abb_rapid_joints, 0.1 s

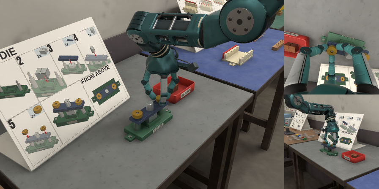R joints -20 22 60 -37 -96 -69, 468 72 76, 0 0 -100, 0 100 0, 28, tips 0 -22 153, 20 11 152, -20 11 152. Torso joints 828. Base. Camera -129 558 549, 70 -49 -52, -57 -82 0
MoveAbsJ [-20.1,21.6,60.2,-37.3,-96.2,-69.0], vmax, fine, tool0;
g_MoveTo 28.2;
Set_thumb [0.0,-21.7,152.6];
Set_index [19.8,11.4,152.3];
Set_middle [-19.7,11.4,152.2];
Set_torso [828.4];
Set_base [0.0,0.0,0.0];

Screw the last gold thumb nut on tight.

MoveAbsJ [-18.0,27.7,49.9,-29.3,-104.9,-48.1], vmax, fine, tool0;
g_MoveTo 4.2;
Set_thumb [0.0,8.1,133.9];
Set_index [-16.3,-9.4,123.5];
Set_middle [15.8,-9.4,123.9];
Set_base [0.1,0.0,0.0];
